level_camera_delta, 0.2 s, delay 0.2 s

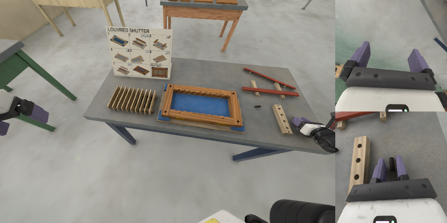R 749 577 274, 10 50 86, 99 0 -12, 26. L -423 298 136, 0 100 0, 93 0 36, 94. Base. Head -21 60. Camera 588, 0 87 50, 100 0 0

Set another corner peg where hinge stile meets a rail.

R500500500500500500482 B500500500 E500500
